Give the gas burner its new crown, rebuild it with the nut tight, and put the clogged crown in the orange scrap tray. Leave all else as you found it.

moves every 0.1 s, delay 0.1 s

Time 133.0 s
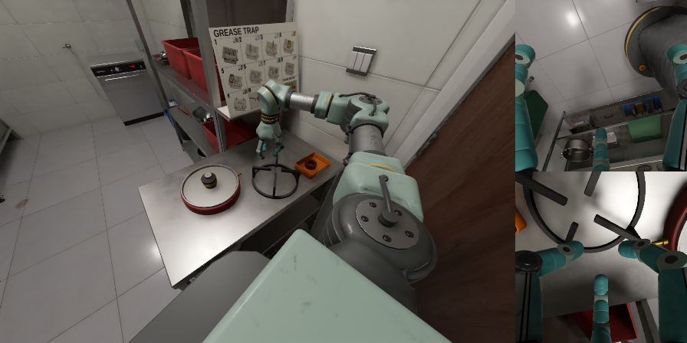C545 R511615394500600500401500517045t500470647i526515646m474515647e570555354 L372583235500600500569500572142t500582647i571459647m429459647e370541166 E453545

R522512506
hold
R504501500
hold
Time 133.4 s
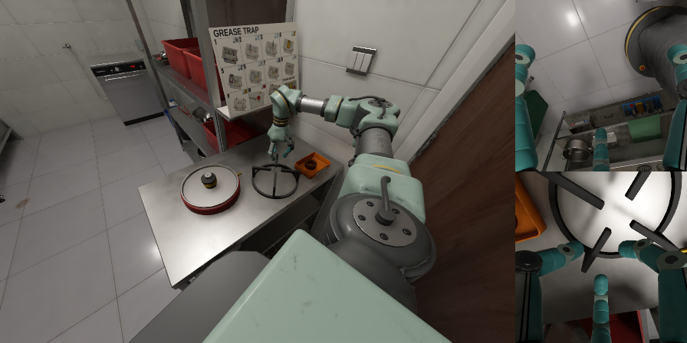C545 R521620397500600500401500515045t500470647i526515646m474515647e575555352 L372583235500600500569500572142t500582647i571459647m429459647e370541166 E453545

hold
hold
hold
R499498498
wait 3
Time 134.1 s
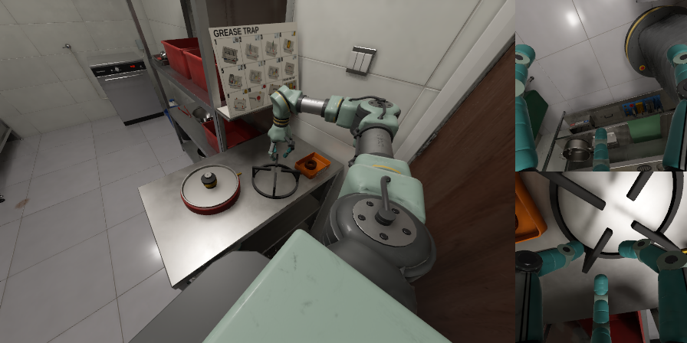C545 R521620397500600500401500515045t500470647i526515646m474515647e575556352 L372583235500600500569500572142t500582647i571459647m429459647e370541166 E453545

hold
R497508499500499501500
R494518500500498501500
R494526500
R496528499
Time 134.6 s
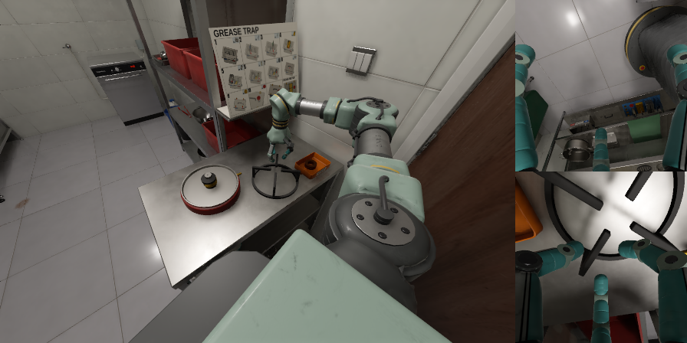C545 R520623397500600500401500514045t500470647i526515646m474515647e574556352 L372583235500600500569500572142t500582647i571459647m429459647e370541166 E453545

R499525499
R500519499
hold
R500504498
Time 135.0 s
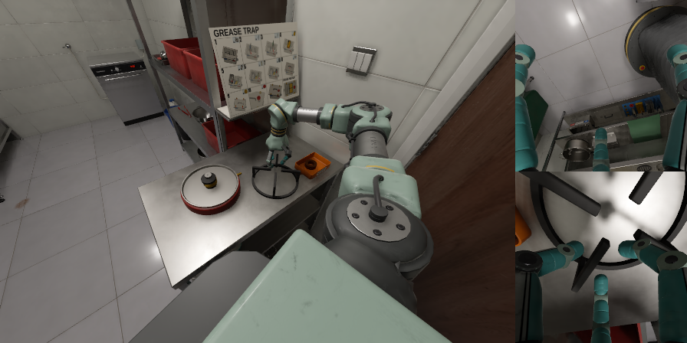C545 R519631397500600500401500513044t500470647i526515646m474515647e573559353 L372583235500600500569500572142t500582647i571459647m429459647e370541166 E453545

R500501498
Rt500504500i498499501m504498500
Rt500505500i497498501
Rt500505500m504498500
Rt500505500i496497500m504497500
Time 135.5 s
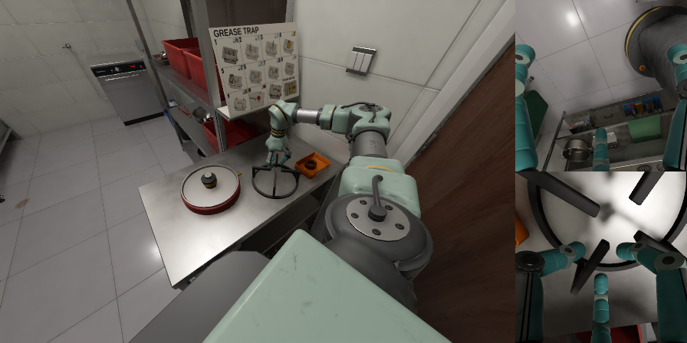C545 R519632397499600500401499514037t500474647i523514647m477513647e572559353 L372583235500600500569500572142t500582647i571459647m429459647e370541166 E453545

Rt500505500i496497500m504497500
Rt500505500i496497500m504498500
Rt500505500i496497500m505498500
Rt500505500i496497500m505498500
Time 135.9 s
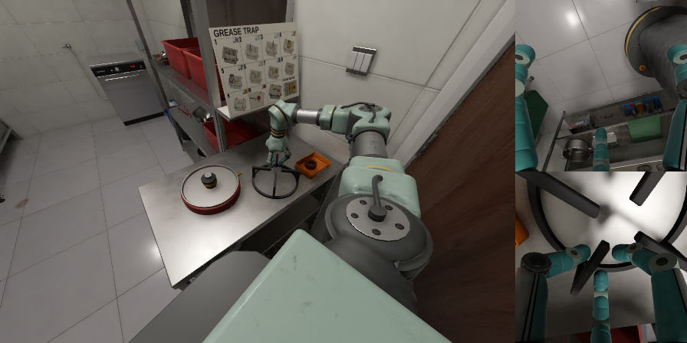C545 R519632397500600500401500514027t500479647i519511647m481511647e572559353 L372583235500600500569500572142t500582647i571459647m429459647e370541166 E453545

Rt500505500i495497500m505497500
Rt500499500i495497500m505497500
Ri495497500m505497500
Ri495497500m505497500
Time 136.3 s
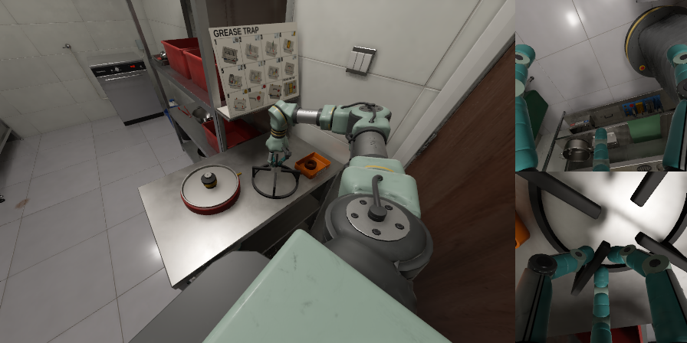C545 R519632397500600500401500514017t500481647i513507647m487508647e572559353 L372583235500600500569500572142t500582647i571459647m429459647e370541166 E453545

Ri495497500m505497500
Ri495497500m505497500
Ri495497500m505497500
Rt500502500i498499499m502499499
